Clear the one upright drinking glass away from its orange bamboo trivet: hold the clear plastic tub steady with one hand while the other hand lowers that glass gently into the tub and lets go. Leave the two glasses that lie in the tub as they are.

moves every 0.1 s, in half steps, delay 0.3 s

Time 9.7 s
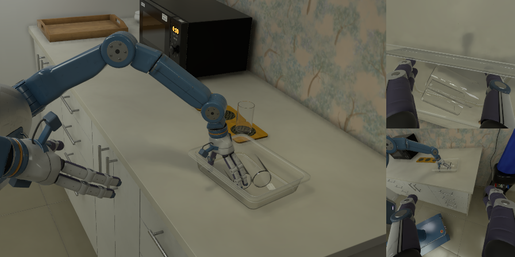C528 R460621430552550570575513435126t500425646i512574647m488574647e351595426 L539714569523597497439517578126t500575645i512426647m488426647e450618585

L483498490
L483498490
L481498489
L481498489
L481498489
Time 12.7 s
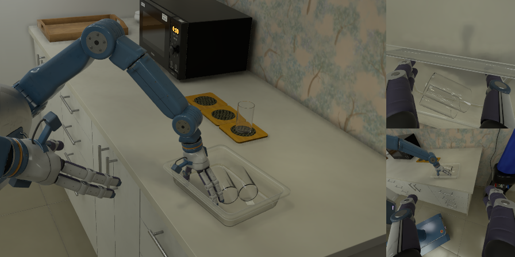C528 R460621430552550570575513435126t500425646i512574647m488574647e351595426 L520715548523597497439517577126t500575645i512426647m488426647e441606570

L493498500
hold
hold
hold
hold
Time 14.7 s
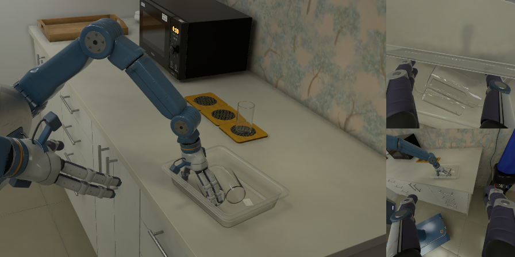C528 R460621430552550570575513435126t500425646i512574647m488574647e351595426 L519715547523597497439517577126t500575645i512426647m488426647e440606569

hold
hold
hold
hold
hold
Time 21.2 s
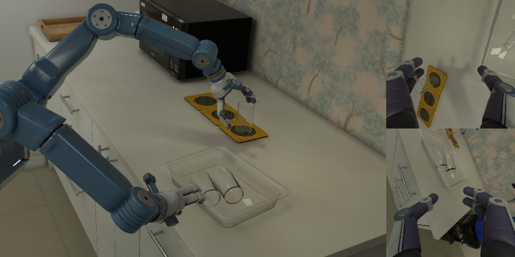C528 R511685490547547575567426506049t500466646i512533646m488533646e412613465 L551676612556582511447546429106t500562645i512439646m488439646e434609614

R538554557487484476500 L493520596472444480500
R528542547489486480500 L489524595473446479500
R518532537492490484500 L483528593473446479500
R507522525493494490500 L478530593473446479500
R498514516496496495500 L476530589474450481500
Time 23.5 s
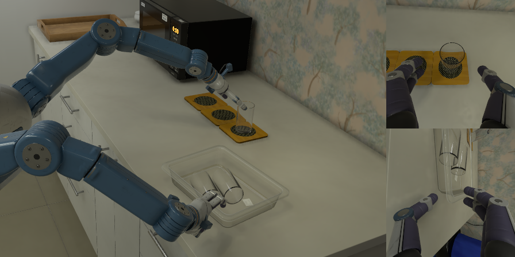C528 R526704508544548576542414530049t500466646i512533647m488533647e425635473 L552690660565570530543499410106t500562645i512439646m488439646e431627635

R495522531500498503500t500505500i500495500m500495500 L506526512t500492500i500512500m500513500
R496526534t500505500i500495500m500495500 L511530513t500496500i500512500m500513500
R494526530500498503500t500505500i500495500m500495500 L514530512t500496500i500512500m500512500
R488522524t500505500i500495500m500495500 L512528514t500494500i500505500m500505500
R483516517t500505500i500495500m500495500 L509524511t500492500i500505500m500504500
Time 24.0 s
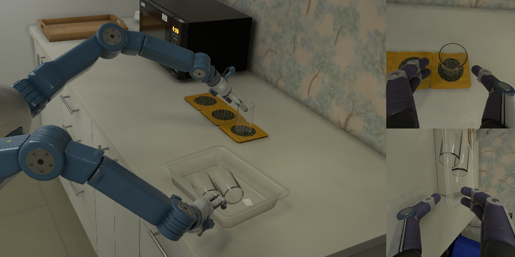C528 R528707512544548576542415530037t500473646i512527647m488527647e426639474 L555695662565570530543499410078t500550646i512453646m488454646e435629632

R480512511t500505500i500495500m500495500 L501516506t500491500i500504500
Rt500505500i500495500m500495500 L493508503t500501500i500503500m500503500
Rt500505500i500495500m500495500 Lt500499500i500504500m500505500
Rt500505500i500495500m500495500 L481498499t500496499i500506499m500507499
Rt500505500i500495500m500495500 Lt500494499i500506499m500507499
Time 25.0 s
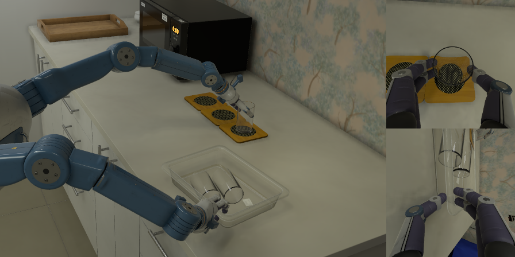C528 R531710516544548576542414530012t500484646i512512647m488515647e427645476 L563702666565570530543499410057t500541645i512467646m488467646e447639624

Rt500504499i500498499m500496499
Rt500507497i500496497m500494498
Rt500510496i500494497m500492498
hold
R475510504i500493497
hold
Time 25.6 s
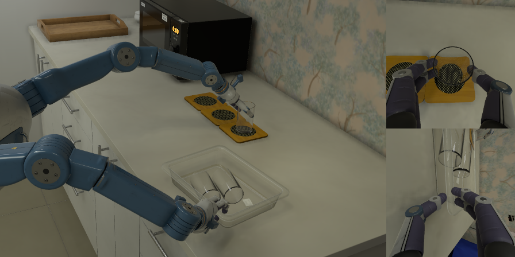C528 R531710516544548576542414530009t500486645i512510646m488514647e427646476 L563702666565570530543499410057t500541645i512467646m488467646e447639624

L480494498
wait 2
L478486499t500489499i500508499m500509499
L478478499t500488499i500509499m500510499
L480462498
L478448497m500510498
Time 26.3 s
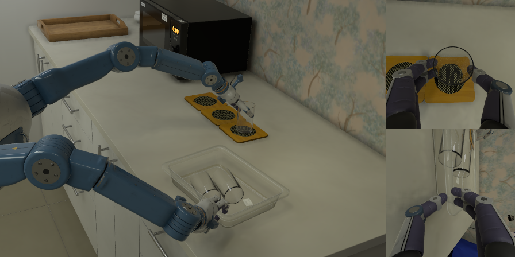C528 R531710516544548576541414530008t500486645i512509646m488514646e427646476 L563702666565570530543499410057t500541645i512467646m488467646e446639624

L478432497t500489499i500508499
L477424494502500501500t500490499m500509498
L474422481502506501500i500507499
L467432464500514500500t500491499m500508499
L459454447500522500500i500506499
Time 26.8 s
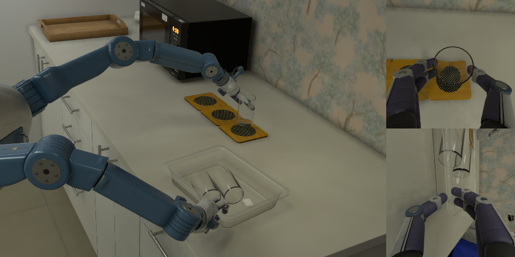C528 R531710516544548576542414530008t500486645i512509646m488514646e427646476 L562691666565570530543499410057t500541645i512467647m488467647e444633624

L454474433500530500500
L451492424500536500500
L450498418500538500500
L450502418499536502500
L450502418499538502500
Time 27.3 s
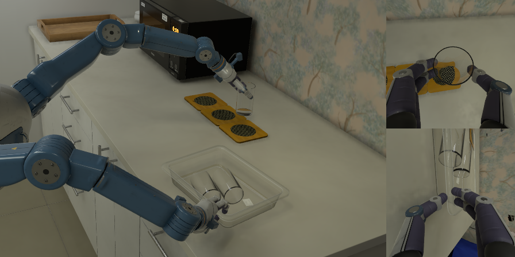C528 R531710516544548576542414530009t500486645i512510646m488514647e427646476 L558678652570570517524500403057t500541645i512467647m488467647e431623632

L450502418499540502500
L449502420500540500500
L451504424502538501500
L450504425504540501500
L450502425504540501500
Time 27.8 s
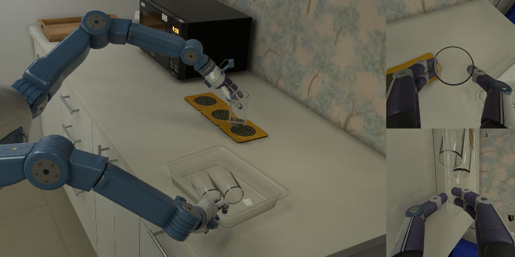C528 R531710516544548576542414530008t500486645i512509646m488514647e427646476 L550678632572569495494499400057t500541645i512467647m488467647e423622638

L450502422503540500500
L450502425504540501500
L453502428506540499500
L455502429504540498500
L456504434503536500500
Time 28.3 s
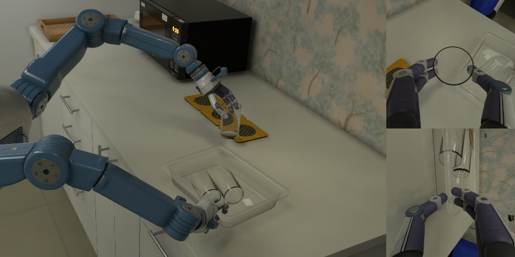C528 R531710516544548576542414530008t500486645i512509646m488514647e427646476 L541678607565569469458499409057t500541645i512467647m488467647e419622640

L462512453503526500500
L471520475503516500500
L479522495503510500500
L481518506
L483510510
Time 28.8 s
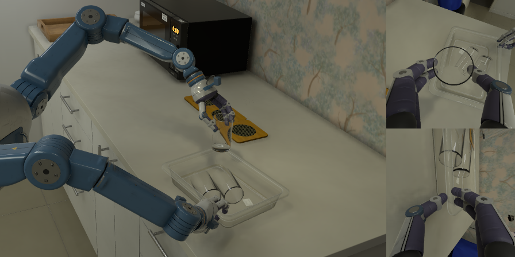C528 R531710516544548576542414530008t500486645i512509646m488514647e427646476 L534680589555569453435500424057t500541645i512467647m488467647e421618637

L481504509
hold
hold
hold
hold
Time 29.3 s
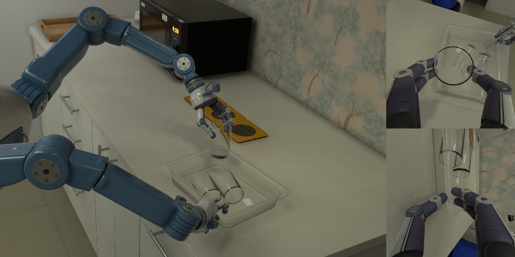C528 R531710516544548576542414530008t500486645i512509646m488514647e427646476 L534683588553569451432500426057t500541645i512467647m488467647e422619637

L484498513
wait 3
L483504510
L483512510
L482522512
L482532512
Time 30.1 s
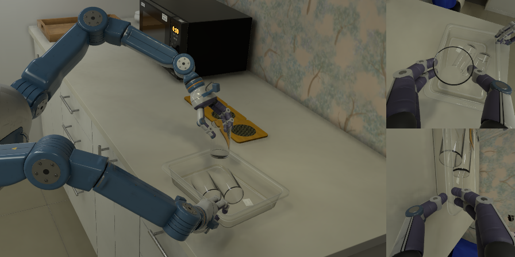C528 R531710516544548576542414530008t500486645i512509646m488514647e427646476 L534683588553569451432500426057t500541645i512467647m488467647e422619637

L480540511504502501500
L480544511506502499500
L480544511
L479542512
L479532512
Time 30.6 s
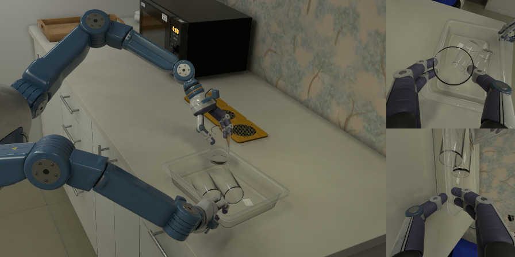C528 R531710516544548576542414530008t500486645i512509646m488514647e427646476 L534690588553569451432499426057t500541645i512467647m488467647e424622637

L479522512
L479514512
L479508512
L479506512
L479504512
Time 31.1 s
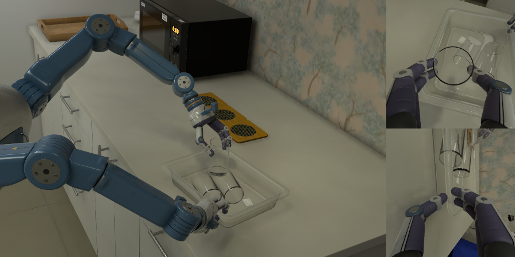C528 R531710516544548576541414530008t500486645i512509646m488514647e427646476 L534701588553569451433500426057t500541645i512467647m488467647e427625637

L479502512
L479500512
hold
hold
L479500512t500496500i500503500m500504499
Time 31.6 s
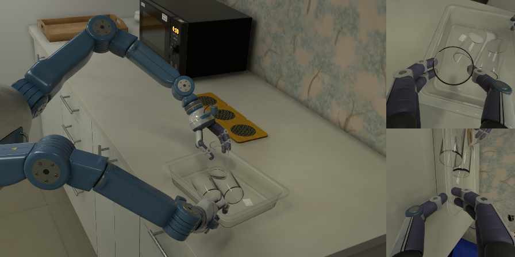C528 R531710516544548576542414530008t500486645i512509646m488514647e427646476 L534703588553569451433500426057t500541645i512467647m488467647e428626637

Lt500501500i500501500m500501500
Lt500502500i500498500m500498500
Lt500504500i500496500m500496500
Lt500510500i500485500m500485500
Lt500508500
Lt500502500i500490500m500490500
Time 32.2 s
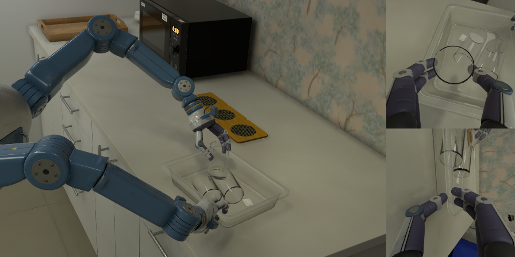C528 R531710516544548576542414530008t500486645i512509646m488514647e427646476 L534703588553569451433500426061t500544645i512465647m488465647e428626637

hold
Li500499500
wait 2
R473510503t500504499i500497499m500496499 L478488514t500512500i500488500m500488500
R473508503t500499500i500499500m500499500 L474480516506504499500t500513500i500487500m500486500
Rt500498500i500502500m500502500 L470464518
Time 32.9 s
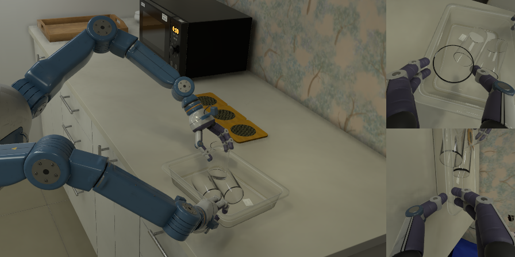C528 R531710516544548576542414530008t500486645i512509646m488514647e427646476 L534703588553569451433499426079t500549645i512452647m488453647e428626637

R474506501t500496500i500505500m500504500 L468452521508504499500t500505500i500495499m500495499
R474506499t500490500i500514500m500511500 L466442517513506499500
R472502498t500479500i500525500m500523499 L464440509518512496500
R471498492t500470500i500531501m500531500 L466446488529524491500
R469490485i500526500m500524500 L470458469538534488500
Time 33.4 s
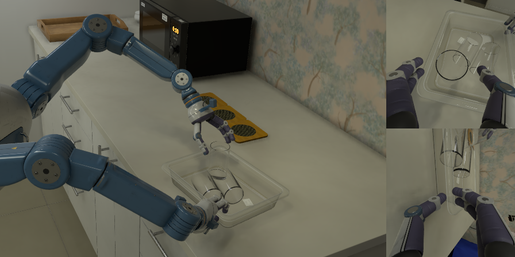C528 R531710516544548576542414530018t500481646i512514646m488518647e427645475 L532694590553569451432500427105t500562646i512439647m488439647e423625640

R464482475502500501500 L472472453543540488500
R461472465502502501500 L474480447543542488500
R460468457504506505500 L472486446543544488500
R458468453506512509500 L472490446541544490500
R451470445510520514500i500501500 L471494445540546492500
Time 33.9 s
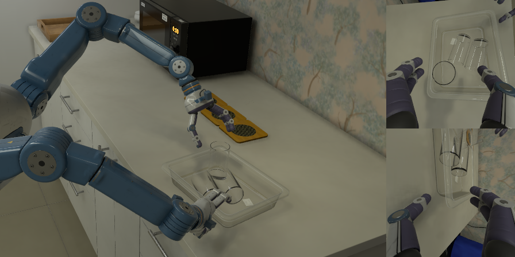C528 R528705510545548576541414530078t500452646i512546647m488548647e425637474 L528685580547578459416526453106t500562646i512439646m488439646e423611629

R450468440512528518500 L472498443540546492500
R456470444510528517500 L471504440539546493500
R464474455510524514500 L470510439539546493500
R475484470506516509500 L470514442538546495500
R483490483504510505500 L469520444537548497500
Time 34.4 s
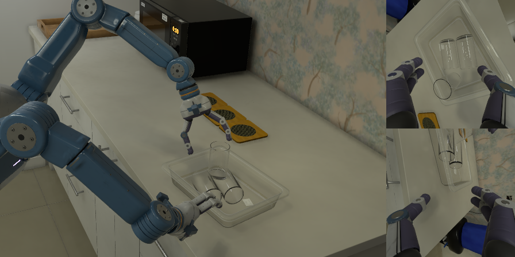C528 R518697494554548570556418513079t500451646i512547647m488548647e418620470 L523684564539588473409542504106t500562646i512439646m488439646e425597605

R489494495 L465524446537550499500
L462526446537548499500
L459532447536550501500
L460534449535548503500
L461532458532546503500
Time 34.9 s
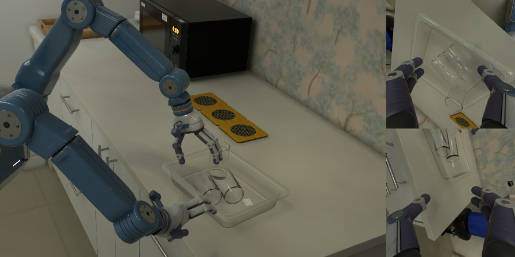C528 R515695489557548566560420506079t500451646i512548647m488548647e415615468 L515691549533594489423534554106t500562646i512439646m488439646e424592579

L465530463528540502500
L474520474518528503500
L482512484510516503500
L489504495504508501500
hold
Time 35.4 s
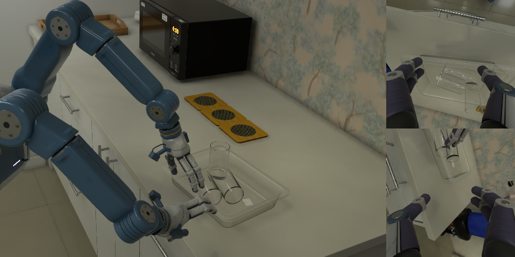C528 R515695489557548566560420506079t500451646i512548647m488548647e415615468 L507699539530595503448514585106t500562646i512439646m488439646e421594557

hold
hold
hold
L497496498
hold
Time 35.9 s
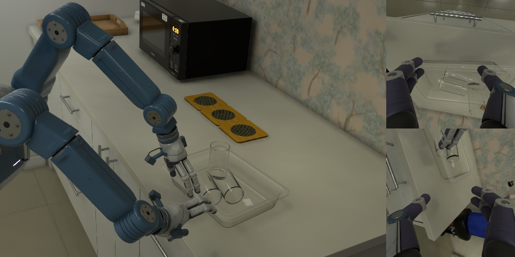C528 R515695489557548566560420506079t500451646i512548647m488548647e415615468 L506700538530595504451512586106t500562646i512439646m488439646e420594555

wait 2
L496504499
L496512499
L496526499
L497538500
L497546500
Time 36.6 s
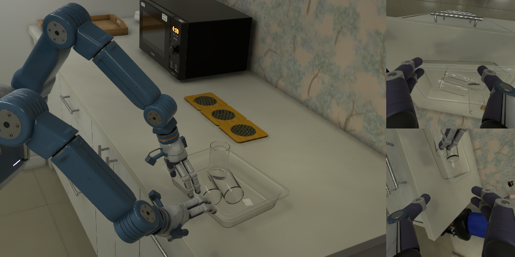C528 R515695489557548566560420506079t500451646i512548647m488548647e415615468 L506701538530595504451512586106t500562646i512439646m488439646e421595555

L497548500
L500544503500502500500
L504532505
L505516506
L504506508
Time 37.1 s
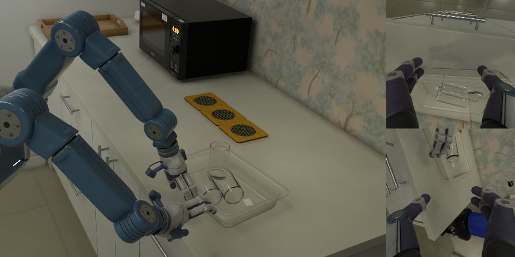C528 R515695489557548566560420506079t500451646i512548647m488548647e415615468 L506711538529595504451511587106t500562646i512439646m488439646e426599553

L503500507
L500498503
L499498502
L499498502
L501498506
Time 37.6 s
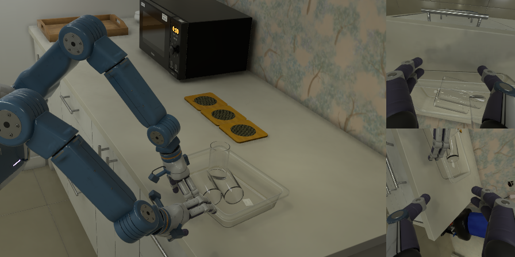C528 R515695489557548566560420506079t500451646i512548647m488548647e415615468 L508715539529596504452512587106t500562646i512439646m488439646e430601555

L501498508
L503498510501500498500
L505498511
L506498512
L508498513
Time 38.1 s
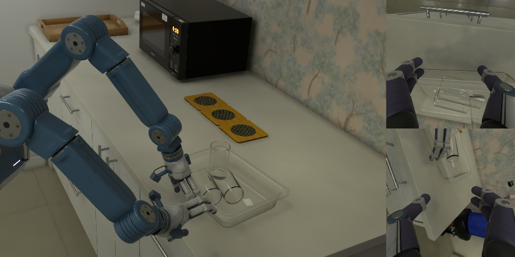C528 R515695489557548566560420506079t500451646i512548647m488548647e415615468 L509715540529595504452511587106t500562646i512439646m488439646e431602556

L510498514501500498500
L508498516
L508498516t500500499
L508498516
L510498517501500498500
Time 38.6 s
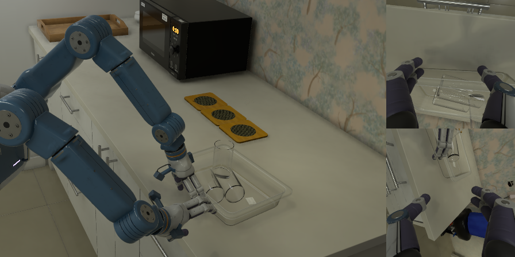C528 R515695489557548566560420506079t500451646i512548647m488548647e415615468 L512715543530595505452511587106t500562646i512439646m488439646e433602559

L510498517t500501500m500500501
L509498519501500498500
L507498517501500498500t500501500
L507500517m500501500
L508500516501500498500
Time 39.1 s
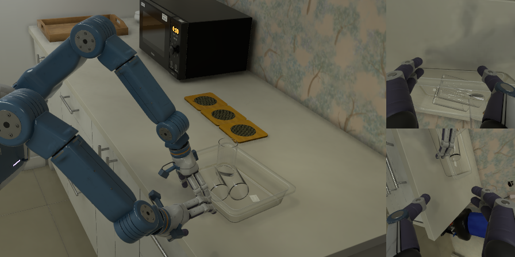C528 R515695489557548566560420506079t500451646i512548647m488548647e415615468 L516715547531595505452511587106t500562645i512439646m488438647e436603564

L510498517t500501500
L509498519501500498500m500501500
L509498519m500501500
L507498517501500498500
L507498517502500497500
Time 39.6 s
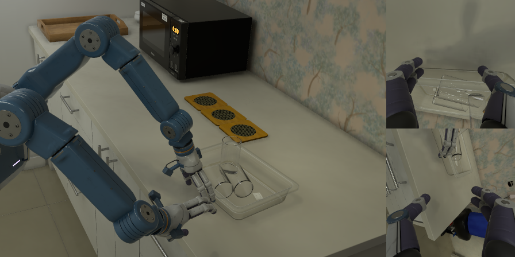C528 R515695489557548566560420506079t500451646i512548647m488548647e415615468 L519716551532595505453511587107t500563645i512439646m488439647e438604568

L507498517t500499501m500501500
L509500519
L509500519
L508500520503500500500
L508498520
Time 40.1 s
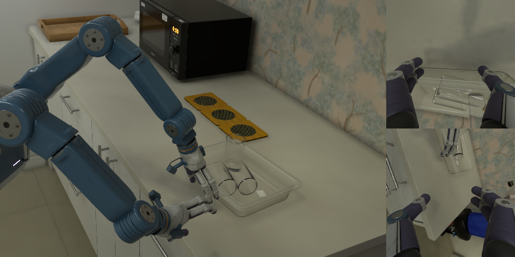C528 R515695489557548566560420506079t500451646i512548647m488548647e415615468 L522716555533594506453511588106t500563646i512439646m488439647e440605571

L507498517501500498500
L507498517
L508498520502500497500t500500499
L508498520
L507498517
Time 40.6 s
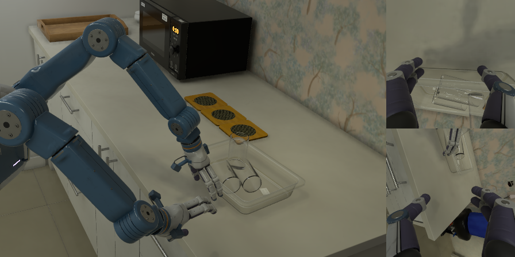C528 R515695489557548566560420506079t500451646i512548647m488548647e415615468 L525716558534594507453510588105t500562646i512439646m488439647e441607574

L507498517
L506498519501498498500
L506500519t500501500
L504498518
L503498517501500498500
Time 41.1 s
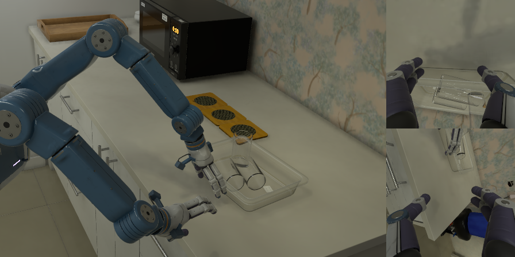C528 R515695489557548566560420506079t500451646i512548647m488548647e415615468 L528716562535594507454510588105t500562645i512439646m488439647e443608577

L502498514
L502498514
hold
L499498509
L497498508
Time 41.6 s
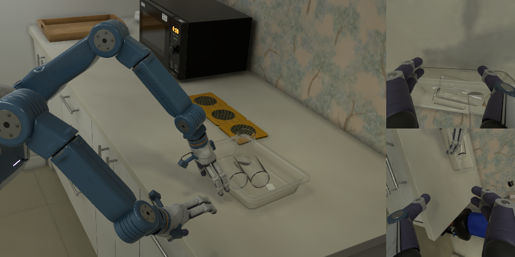C528 R515695489557548566560420506079t500451646i512548647m488548647e415615468 L530716564535593508454510588106t500562645i512439646m488439647e444609579

L497498508
hold
hold
Lt500499501
hold
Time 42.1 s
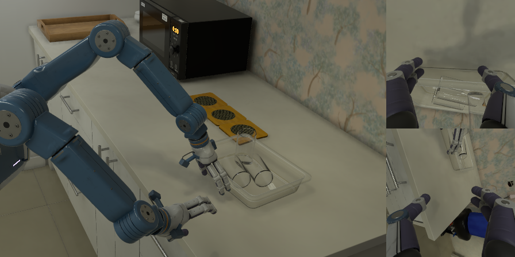C528 R515695489557548566560420506079t500451646i512548647m488548647e415615468 L530716565535593508454510588106t500562645i512439646m488439647e444609580

hold
hold
Lm500500501
Lm500500501
Lm500500501
